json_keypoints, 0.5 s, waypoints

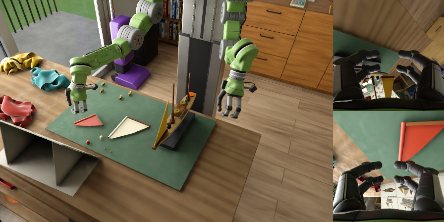R 620 -344 85, 9 -31 -95, 50 84 -23, 23, tips 18 -20 131, 18 19 130, -18 19 130, -18 -20 131. L 461 311 200, 43 0 -90, 78 50 37, 37, tips 19 27 131, 18 -26 131, -18 -26 131, -18 26 131. Base. Camera 1239 441 935, -65 -32 -69, -46 89 1
{"right": {"points": [609.5, -306.5, 198.7, 609.4, -361.5, 89.9, 630.7, -325.8, 80.2], "thumb": [18.2, -19.8, 130.6], "index": [18.4, 19.0, 130.3], "middle": [-18.4, 19.0, 130.3], "ring": [-18.4, -19.7, 130.7]}, "left": {"points": [409.2, 310.8, 308.0, 483.0, 324.7, 210.1, 438.7, 296.4, 189.1], "thumb": [18.9, 26.6, 130.7], "index": [18.4, -26.1, 130.6], "middle": [-18.4, -26.0, 130.8], "ring": [-18.4, 25.8, 130.6]}, "base": [0.0, 0.0, 0.000]}

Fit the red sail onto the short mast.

{"right": {"points": [585.8, -319.0, 171.8, 584.7, -321.7, 50.0, 604.6, -284.8, 56.4], "index": [18.4, 18.6, 130.0], "middle": [-18.4, 18.6, 130.1], "ring": [-18.4, -19.7, 130.6]}, "left": {"points": [409.1, 310.5, 308.1, 482.8, 324.5, 210.3, 438.6, 296.2, 189.3], "thumb": [18.8, 26.8, 130.8], "index": [18.4, -26.0, 130.7], "middle": [-18.4, -25.3, 130.2], "ring": [-18.4, 26.1, 130.6]}}
